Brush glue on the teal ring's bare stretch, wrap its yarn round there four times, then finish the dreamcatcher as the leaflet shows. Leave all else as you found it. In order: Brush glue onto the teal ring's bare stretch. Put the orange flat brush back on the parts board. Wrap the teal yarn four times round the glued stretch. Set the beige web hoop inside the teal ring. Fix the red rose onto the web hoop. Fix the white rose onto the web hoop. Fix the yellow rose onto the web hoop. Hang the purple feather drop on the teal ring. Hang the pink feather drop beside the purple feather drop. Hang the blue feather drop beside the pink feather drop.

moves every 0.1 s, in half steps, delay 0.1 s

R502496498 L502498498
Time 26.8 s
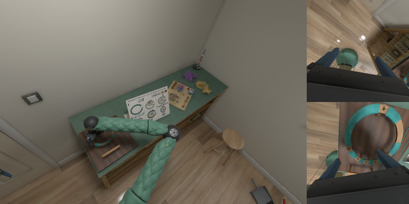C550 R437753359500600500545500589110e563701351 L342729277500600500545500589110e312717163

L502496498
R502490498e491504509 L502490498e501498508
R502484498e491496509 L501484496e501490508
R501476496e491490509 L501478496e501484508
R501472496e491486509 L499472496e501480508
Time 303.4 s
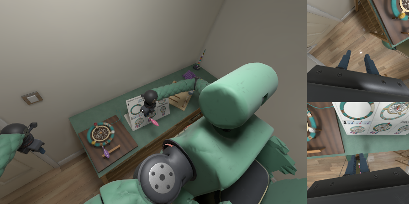C550 R520721395500600500570500572012e622686465 L375717320500600500598500481042e407624202

R414526438499506502500e373496488
R414530444499504502500e384506477
R413532448500504500500e395526462
R412536450500506500500e399532455
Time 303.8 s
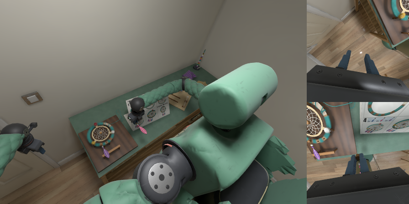C550 R500727381500600500572500569012e596689462 L375717320500600500598500481042e407624202

R411538452500506503500e404530451
R411540454500504503500e411526449
R410540453500504503500e410524446
R410538456500504503500e414520444
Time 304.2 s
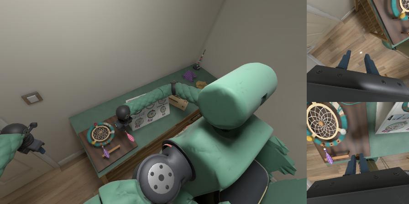C550 R480736371501600500575499566012e575695451 L375717320500600500598500481042e407624202

R413538456499504502500e418520442
R422536460499504502500e429516445
R434536467500504503500e439514448
R454530477e456510461
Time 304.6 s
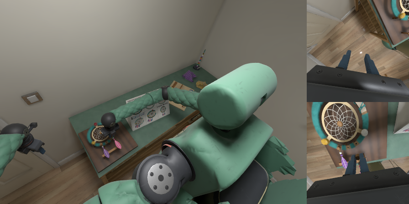C550 R461745361501600500577499564012e559699440 L375717320500600500598500481042e407624202

R473528486499502502500
R488530496
R498532499
R504526501
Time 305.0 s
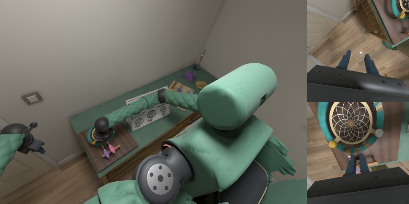C550 R453752357500600500578500562012e554702434 L375717320500600500598500481042e407624202

R504516501
R503506500
hold
hold
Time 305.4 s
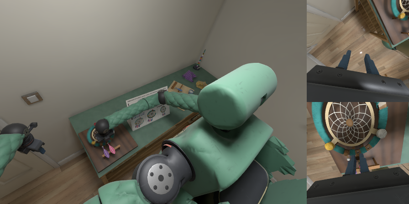C550 R453757357500600499578500562012e555704433 L375717320500600500598500481042e407624202

hold
hold
hold
hold
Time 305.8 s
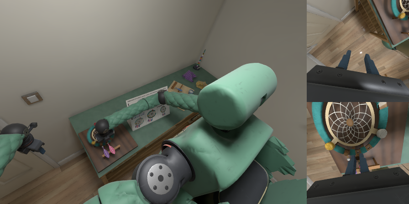C550 R453757357500600500578500562012e555704433 L375717320500600500598500481042e407624202

R504496501
hold
hold
hold
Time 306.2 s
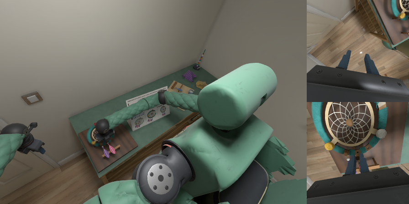C550 R453757357500600500578500562012e555704433 L375717320500600500598500481042e407624202

hold
hold
hold
hold
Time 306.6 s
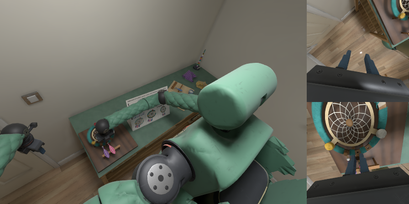C550 R453757357500600500578500562012e555704433 L375717320500600500598500481042e407624202

hold
R502512501502504501500
R502526501502508501500
R503528500500506500500
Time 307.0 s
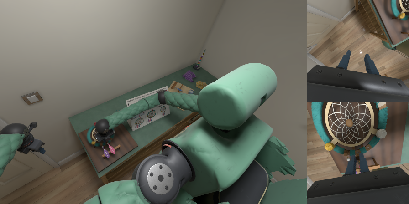C550 R453758358500600500579500561012e555704433 L375717320500600500598500481042e407624202

R503518500
R503514500
R503514500
R502508501e489496494
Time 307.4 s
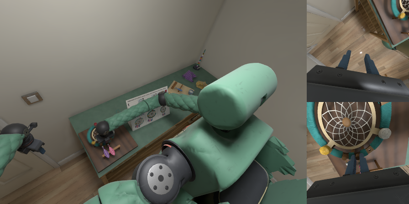C550 R453763358500600500581500559012e556707431 L375717320500600500598500481042e407624202

R502508501
hold
hold
R502502501
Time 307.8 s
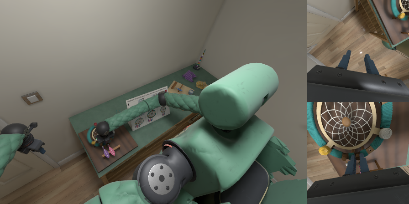C550 R453764357500600500581500559012e556706431 L375717320500600500598500481042e407624203

R502496501
hold
hold
hold
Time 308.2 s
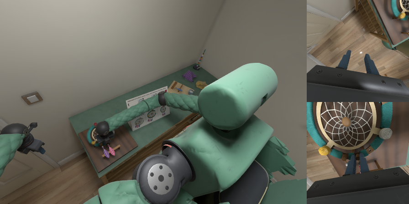C550 R453764357500600500581500559012e556706432 L375717320500600500598500481042e407624203

hold
hold
R502496501500500500516
R502498501
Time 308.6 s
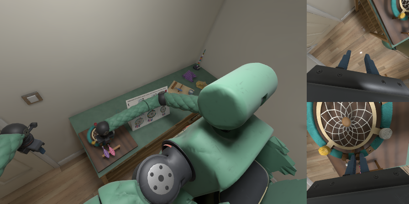C550 R453764357500600500581500559012e556706432 L375717320500600500598500481042e407624203

hold
R502498501502500501500
hold
R504496498
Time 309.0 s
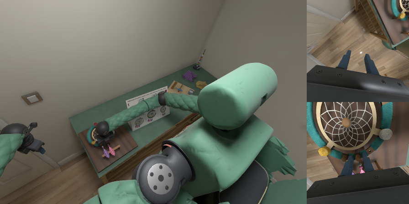C550 R453764358500600500581500559028e556706431 L375717320500600500598500481042e407624203

hold
hold
hold
hold
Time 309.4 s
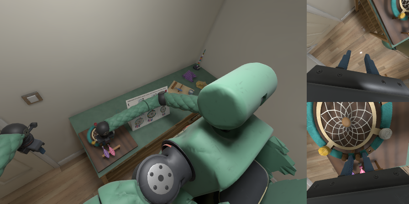C550 R453764358500600500581500559028e556706432 L375717320500600500598500481042e407624202

R506462502
R513432510
R538434532500498500500e518474536
R568456552500496500500e548478552
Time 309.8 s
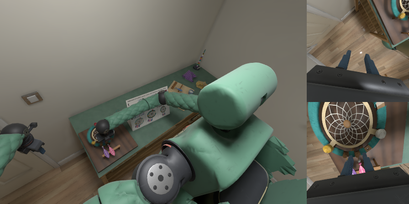C550 R454757359500600500581500559028e556704434 L375717320500600500598500481042e407624203

R583470566500494500500e569480558
R584476567498494499500e574482555
R584478567498494499500e577480551
R583480566501494498500e579478548
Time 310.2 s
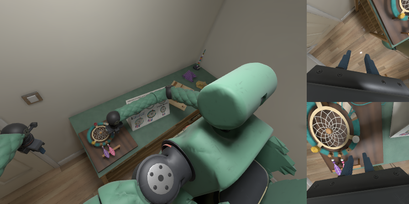C550 R470749372500600500578500562028e572699447 L375716320500600500598500481042e407624202

R583480569501494498500e585472548
R583480566500494500500e585470543
R586480569500496500500e591470542
R584480567500496500500e590468537
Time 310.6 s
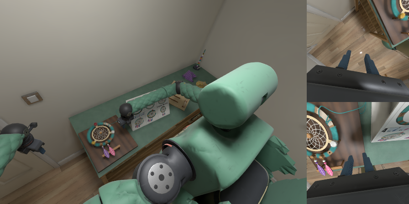C550 R487745387500600500575500566028e592694458 L375717320500600500598500481042e407624202

R584478568501494498500e590464534
R584478567500494497500e592462528
R583480569498494499500e596462523
R583478569500494500500e598458520
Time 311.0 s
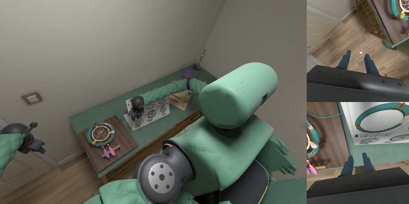C550 R505741401500600500573500569028e614686465 L375717320500600500598500481042e407624202

R583478566500494500500e595456515
R584478567500494500500e598452510
R583480566500496500500e595454505
R584480567501496498500e598454500
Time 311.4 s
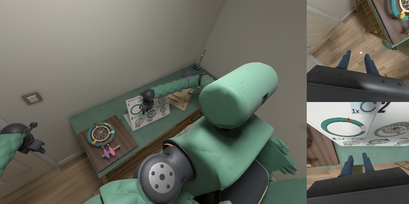C550 R523737416499600500569500572028e638676469 L375717320500600500598500481042e407624202

R584480567500494500500e598450494
R583478569500494500500
R583480566500494500500
R583480566501494498500
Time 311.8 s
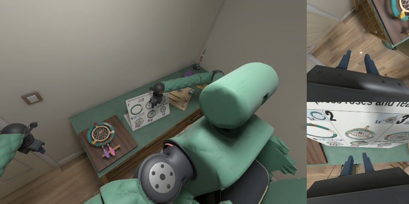C550 R541732432499600500566500575028e662664468 L375717320500600500598500481042e407624202

R585478570501496498500
R582478568500496500500
R582482568500494500500e575450472
R579486571500494500500e568452471
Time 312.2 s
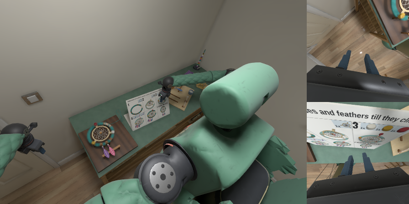C550 R559728447500600500563500577028e683653462 L375717320500600500598500481042e407624202

R575490576500494500500e560458471
R576494581500494500500
R572500583500496500500
R567506587501496498500
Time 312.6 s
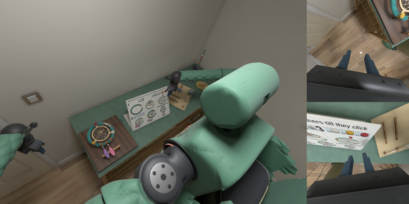C550 R575726463500600500559500580028e698643454 L375717320500600500598500481042e407624203

R560512589501494498500
R553518589500494500500
R548524592500496500500
R544528594502496501500
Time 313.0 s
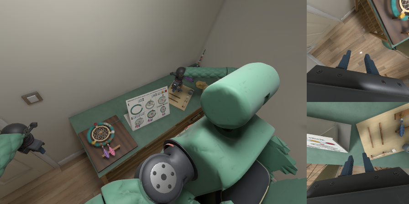C550 R588729483500600500556500583028e705639450 L375717320500600500598500481042e407624203

R536532594502496501500
R532536596501496498500e471514521
R525540595501494498500
R522542593
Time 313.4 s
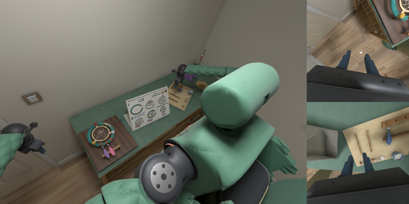C550 R596737504500600499554500584028e703640451 L375717320500600500598500481042e407624203

R522544593502496501500
R521544594502496501500
R522544593503496500500
R522544593503496500500
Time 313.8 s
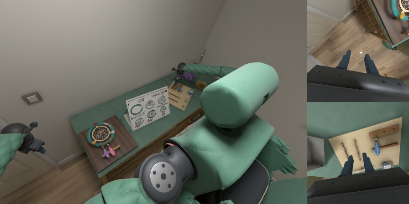C550 R600747525500600499551501586028e696645455 L375717320500600500598500481042e407624202

R517546586
R516550578503498500500
R511554549501498498500e445534523
R506556522e454530517
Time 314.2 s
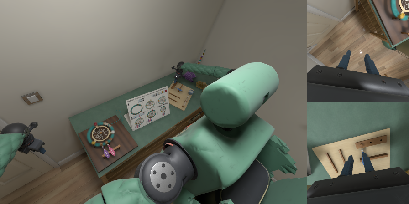C550 R604758544500600500549500587028e686653460 L375717320500600500598500481042e407624202

R501542506
R501526498
R500510497
R500500497502500501500
